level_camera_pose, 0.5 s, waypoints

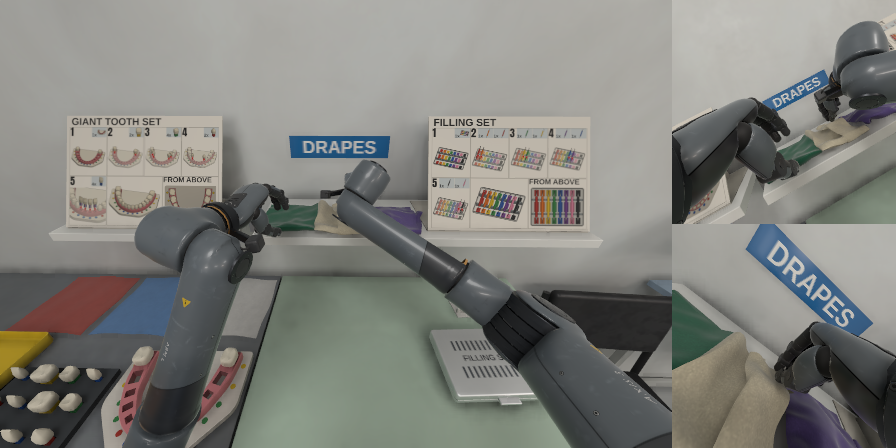R 45 301 651, 0 90 44, -3 -44 90, 0, tips 17 41 123, 24 52 124, 6 49 124, -13 41 61. L -122 248 458, 30 74 60, -8 65 -76, 40, tips 17 -18 123, 26 -75 125, 6 -75 125, -13 -41 66. Base. Head 0 30. Camera 1452, 0 50 87, 100 0 0
R511575413500590544497456590000t500500500i500500500m500500500r500500500 L469562365530574560492565424040t500500500i500500500m500500500r500500500 B500500500 E500500

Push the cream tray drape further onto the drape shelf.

R511578413t502515494i499491497m500493496r500501497
